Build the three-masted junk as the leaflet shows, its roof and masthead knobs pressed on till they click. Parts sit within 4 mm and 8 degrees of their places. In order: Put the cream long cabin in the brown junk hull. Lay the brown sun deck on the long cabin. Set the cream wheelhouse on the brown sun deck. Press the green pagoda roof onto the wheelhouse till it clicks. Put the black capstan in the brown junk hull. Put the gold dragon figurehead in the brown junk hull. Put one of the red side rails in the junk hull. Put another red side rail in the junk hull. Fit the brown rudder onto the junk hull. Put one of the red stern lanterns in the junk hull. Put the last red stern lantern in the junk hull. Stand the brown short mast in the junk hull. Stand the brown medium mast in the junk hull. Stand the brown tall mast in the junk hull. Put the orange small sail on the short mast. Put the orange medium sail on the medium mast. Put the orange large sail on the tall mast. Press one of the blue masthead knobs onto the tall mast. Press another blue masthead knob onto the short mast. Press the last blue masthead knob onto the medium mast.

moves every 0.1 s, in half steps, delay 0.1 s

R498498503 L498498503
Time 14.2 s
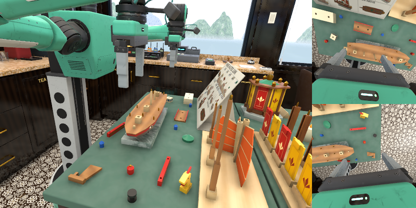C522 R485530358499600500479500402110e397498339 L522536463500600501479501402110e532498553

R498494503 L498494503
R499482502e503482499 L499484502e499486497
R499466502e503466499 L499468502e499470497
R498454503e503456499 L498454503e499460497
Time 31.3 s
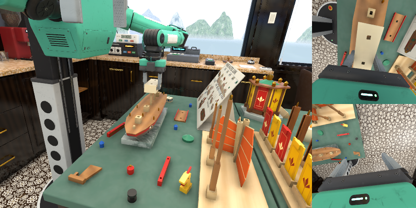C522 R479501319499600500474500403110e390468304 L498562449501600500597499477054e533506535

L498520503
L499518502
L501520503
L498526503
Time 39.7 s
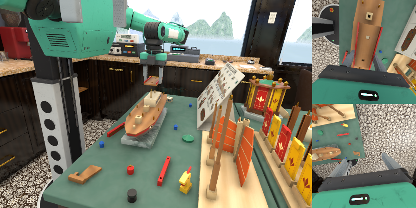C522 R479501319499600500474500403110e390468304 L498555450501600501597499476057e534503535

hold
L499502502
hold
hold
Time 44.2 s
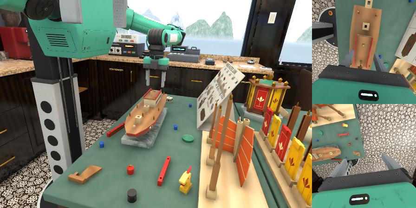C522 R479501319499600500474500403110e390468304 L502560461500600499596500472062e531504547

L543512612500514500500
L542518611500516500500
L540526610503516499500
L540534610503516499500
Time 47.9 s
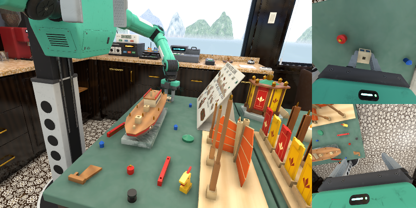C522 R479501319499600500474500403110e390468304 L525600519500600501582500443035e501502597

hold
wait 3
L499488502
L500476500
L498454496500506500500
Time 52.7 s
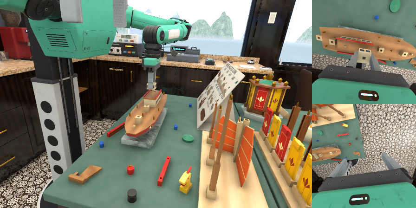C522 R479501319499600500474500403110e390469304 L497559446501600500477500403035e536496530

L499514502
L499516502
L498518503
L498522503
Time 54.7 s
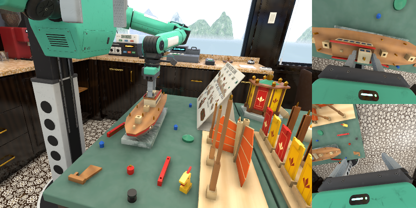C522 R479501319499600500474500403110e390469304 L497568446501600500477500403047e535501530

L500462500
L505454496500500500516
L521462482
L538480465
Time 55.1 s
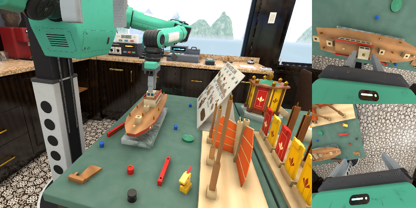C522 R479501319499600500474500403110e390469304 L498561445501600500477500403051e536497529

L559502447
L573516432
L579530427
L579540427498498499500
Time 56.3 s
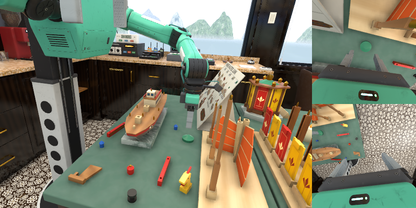C522 R479501319499600500474500403110e390469304 L536586410500600501478501402063e530508499

L499526502
L498518503
L499508502
hold
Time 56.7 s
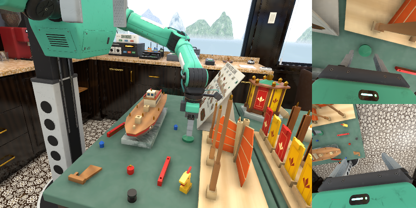C522 R479501319499600500474500403110e390469304 L537593409501600501478501402063e529511498

hold
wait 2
L498508499
L498520496
L497532498
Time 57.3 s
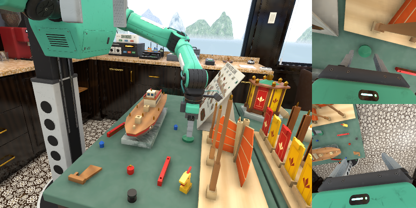C522 R479501319499600500474500403110e390469304 L537594409501600500478501402063e528512497

L497536501
L498530503
L498518503
L498508503
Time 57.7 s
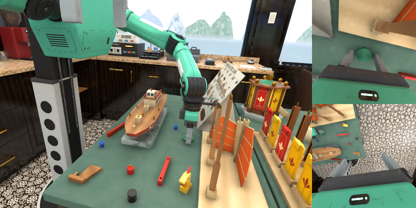C522 R479501319499600500474500403110e390469304 L537601408501600500478501402063e526515496

hold
hold
L499500502500502500460
L499500502500502500460
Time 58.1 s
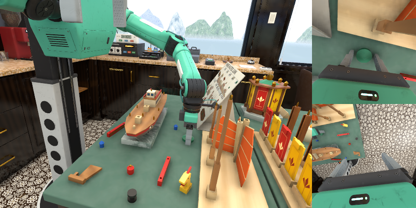C522 R479501319499600500474500403110e390468304 L537602408501600501478501402060e526516495

L499500502500500500460
L499500502500500500490
L499500502500500500490
L498500503500500500490
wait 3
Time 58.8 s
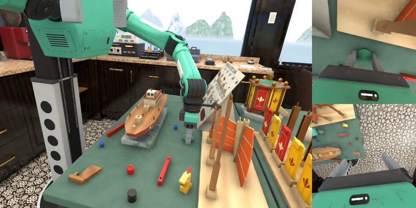C522 R479501319499600500474500403110e390468304 L537602408501600501478501403046e526516495

hold
L499490502
L498474503
L497448505
L491426511
L476408523
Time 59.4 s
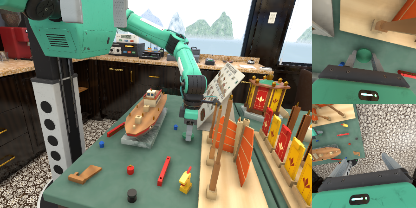C522 R479501319499600500474500403110e390469304 L536597408501600501478501403046e528513497

L461400537
L450400549
L442406558
L434416565
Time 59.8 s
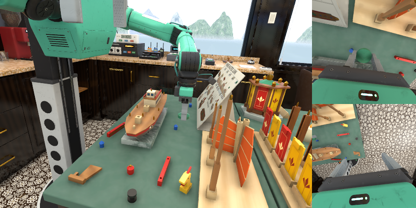C522 R479501319499600500474500403110e390469304 L529577415501600500478500403046e533503506

L428424570502502501500
L424430573
L422438576
L426450574
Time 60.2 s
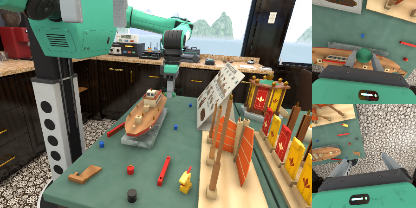C522 R479501319499600500474500403110e390469304 L515560429502600500477501403046e536494519

L431466570
L441484557501502503500
L454500544
L473514528
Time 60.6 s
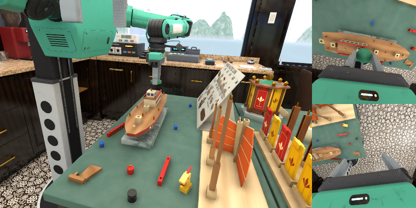C522 R479501319499600500474500403110e390469304 L501552443501600500476500403046e537491528

L487522513
L495522504
L496518502
hold
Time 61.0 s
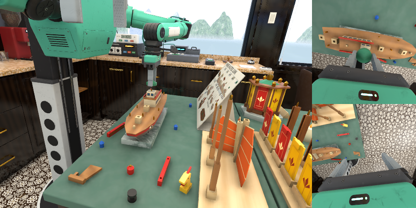C522 R479501319499600500474500403110e390469304 L497556447500600501476501403046e536494530

hold
hold
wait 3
L500504500499500497500
L501508498
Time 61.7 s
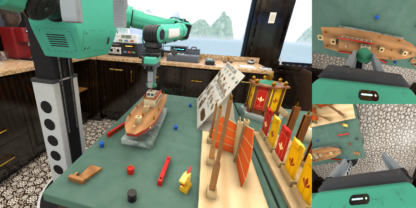C522 R479501319499600500474500403110e390469304 L497558447500600500476501403046e536495530

L501510498
L501512498
L500514500
L499512502
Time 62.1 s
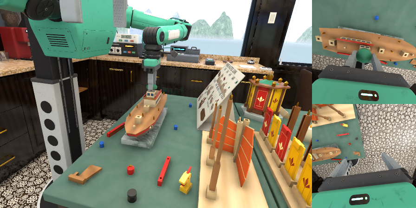C522 R479501319499600500474500403110e390469304 L498560446501600500476501403046e536496529

L498512503
L499514502
L499514502
L501516503
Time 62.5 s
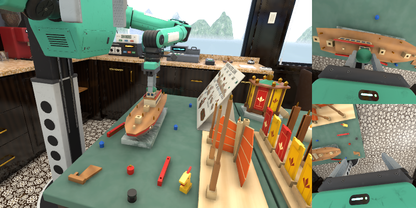C522 R479501319499600500474500403110e390468304 L497563446501600500476501403046e536497529

L501520503
L501522503
hold
hold
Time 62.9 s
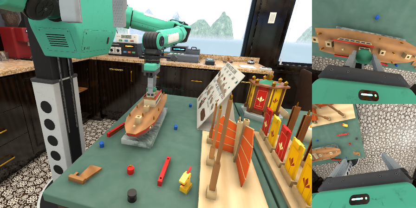C522 R479501319499600500474500403110e390468304 L497564446501600500476500403047e535498529

L498510503
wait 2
L498506503
L498500503
L498496503
L498492503
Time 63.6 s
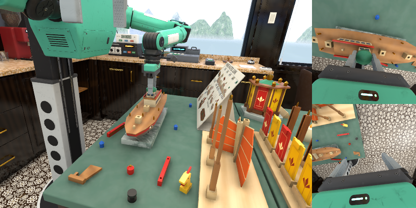C522 R479501319499600500474500403110e390468304 L497565446501600500476501403046e535499529

hold
hold
hold
hold
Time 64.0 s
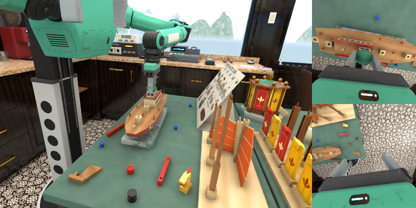C522 R479501319499600500474500403110e390469304 L497564446501600500476501403046e535498529

L499492502
L499486502
L499478502
L498472503
L498476503
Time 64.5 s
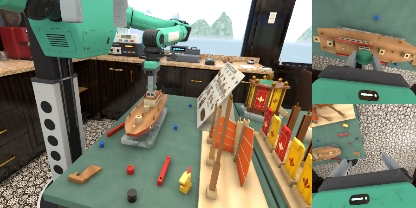C522 R479501319499600500474500403110e390469304 L498561446502600500476501403046e536497529

L499484502
L499492502
hold
hold
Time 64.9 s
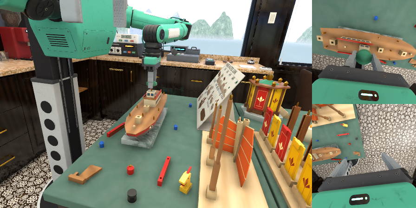C522 R479501319499600500474500403110e390469304 L497558446501600500476501403046e536495529

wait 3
L498504503
L498510503
L498512503502500501500
L499514502
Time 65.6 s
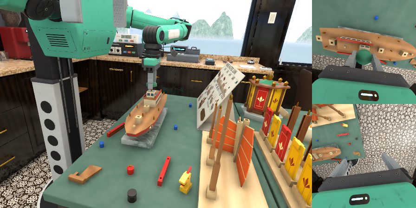C522 R479501319499600500474500403110e390469304 L497559446501600501476501403046e536495529

L499514502
L498514503
L498514503
L499514502
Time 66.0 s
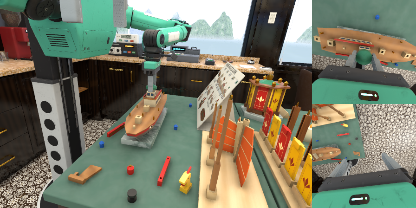C522 R479501319499600500474500403110e390469304 L497562446501600501476501403046e536497529

L499512502
L498512503
L498512503
L498518503
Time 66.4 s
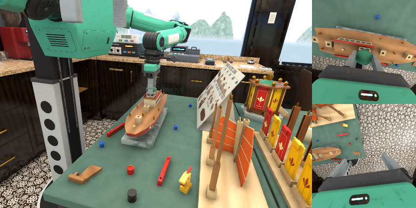C522 R479501319499600500474500403110e390468304 L497565446501600501476501403046e535499529

L498522503
L498522503
hold
hold
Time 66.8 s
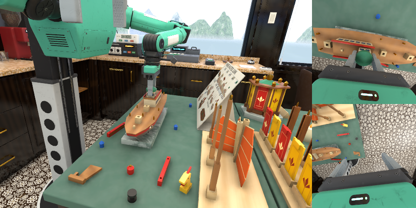C522 R479501319499600500474500403110e390468304 L497567446501600501476501403046e535500529

hold
hold
L501510503502500501500
hold
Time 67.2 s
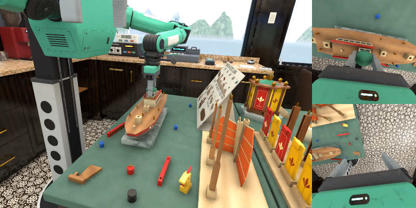C522 R479501319499600500474500403110e390468304 L497567446500600500476500403046e535500530

hold
hold
L501504503
L501500503
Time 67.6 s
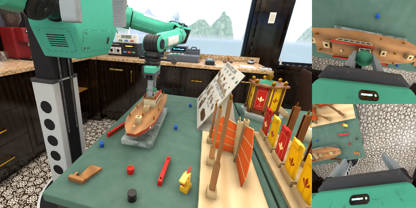C522 R479501319499600500474500403110e390468304 L497567446500600500476500403046e535500530

L501496503
L501492503
hold
hold
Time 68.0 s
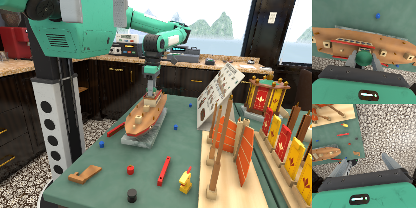C522 R479501319499600500474500403110e390469304 L497567446500600500476500403046e535500530

L499492502
hold
hold
L501496503
L501500503500500500514
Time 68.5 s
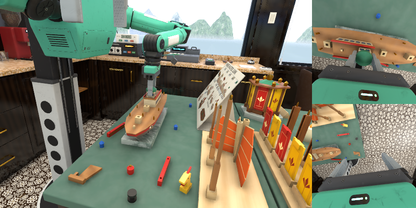C522 R479501319499600500474500403110e390469304 L497567446500600501476501403045e535500529

hold
hold
hold
hold
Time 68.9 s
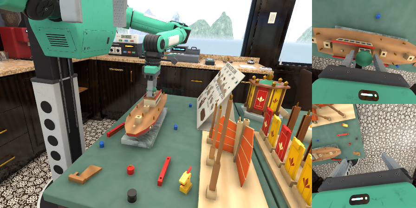C522 R479501319499600500474500403110e390468304 L497567446500600501476501403059e535500529

L496500502
hold
hold
hold
R500506507 L499488502
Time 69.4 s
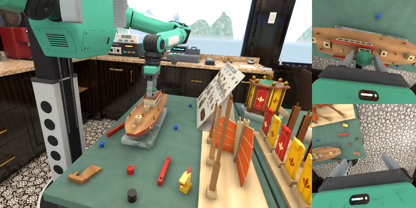C522 R479501319499600500474500403110e390469304 L497567446500600501476501403059e535500529

R503518514500500500460 L499474502
R508538524500498500460 L499454502
R513558532500498500460 L500442504
R518580539500498500460 L503446514
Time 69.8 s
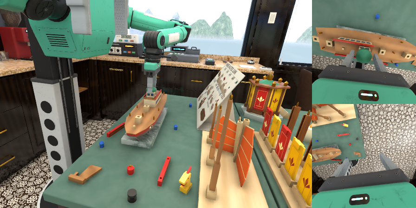C522 R480505321499600500475500403087e391469304 L497562446500600501476501403059e536497529

R520594543500498500470 L507460526
R520602543e531508496 L519476549498500499500
R518608539499496497500 L530490573
R515610533 L537502589e480482603
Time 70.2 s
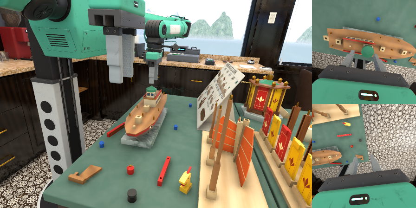C522 R485525329499600500476500403039e396469303 L500553451500600501476501403059e536492536

R512610526499496497500e537512497 L539508593e472486605
R508614517e537520497 L534510582
R504618509e539526498 L525510563
R501616503 L516506543501500498500
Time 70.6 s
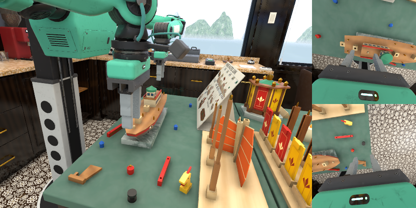C522 R487550335499600500479500402039e403472302 L508554469500600500476500403059e530489559

R500616500 L509504527
R500610500e541532502 L503502514e495500508
R500600500e541534502 Le499498502
R500582500
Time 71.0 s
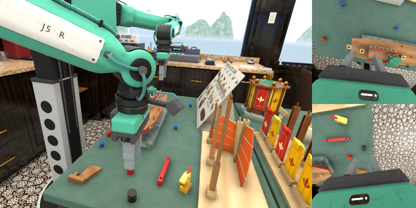C522 R487575335500600500479500402039e411478302 L510555476501600500476501403059e527489566

R499564502
R499546502
R499530502 L499498502
R499520502
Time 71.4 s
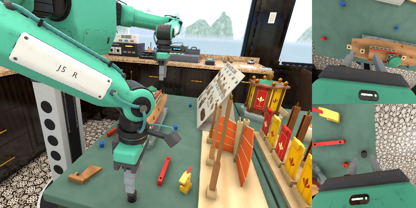C522 R487590335500600500479500402039e417483303 L510555476501600501476501403059e527488566

R499514502
R499506502
hold
R497498501
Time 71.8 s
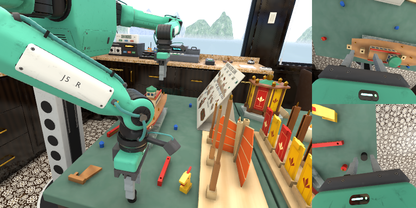C522 R487594335500600500479500402039e419484303 L510555476501600501476501403059e527488566

hold
hold
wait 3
R500498500
hold
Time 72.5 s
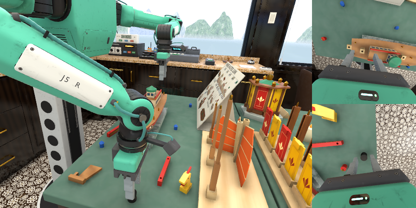C522 R487594335500600500479500402039e419484303 L510555476501600501476501403059e527488566

hold
hold
R496506502
R495518504
R495528504499500502500
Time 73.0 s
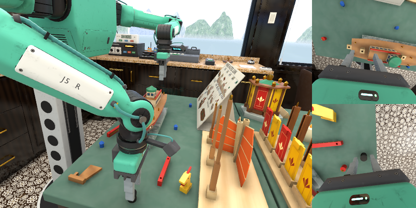C522 R487596335500600500479500402039e419484303 L510555476501600501476501403059e527488566

R498534503
R499526502
R499516502
hold
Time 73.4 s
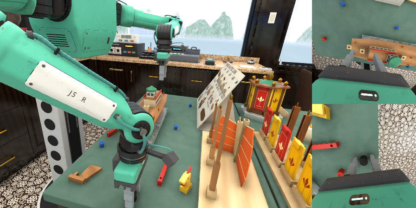C522 R487602335499600500479500402039e422487304 L511555476501600501476501403059e527488566

hold
R499498502500500500461
hold
hold
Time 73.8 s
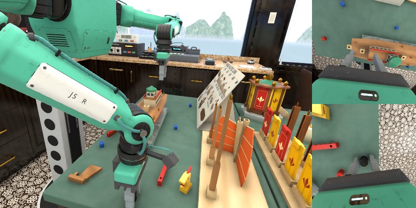C522 R487603335499600500479500402024e423487304 L510555476501600501476501403059e527488566

hold
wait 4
R497486501
R498472503
R498448511
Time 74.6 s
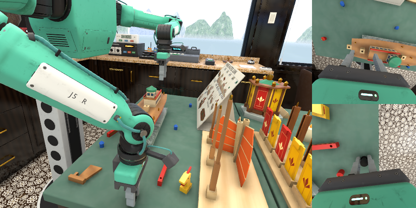C522 R487602335499600500479500402022e422487304 L510555476501600501476501403059e527488566

R498430522
R498418548
R499416573
R501422593
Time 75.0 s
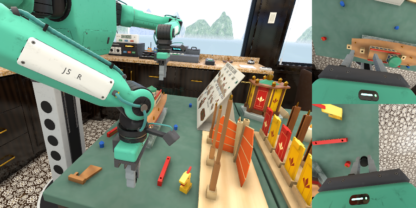C522 R487588340500600500479500402022e417483303 L510555475501600501476501403059e527488566

R504432604e546482505
R502444610500502500500
R502452614
R500460618
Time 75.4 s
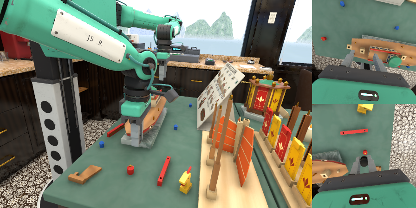C522 R488574361500600499478499402022e425480304 L510555476501600501476501403059e527489566

R500466620
R502472621e608496542
R502478621e614498552
R502488617e609506559
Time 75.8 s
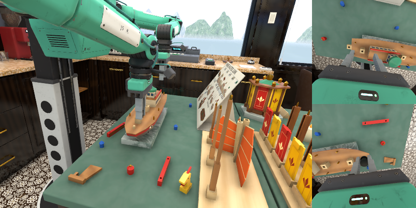C522 R488566386499600499478499402022e445480311 L510555476501600501476501403059e527489566

R500500606e599518564
R501514585e581522560
R500524561
R498528534501502498500
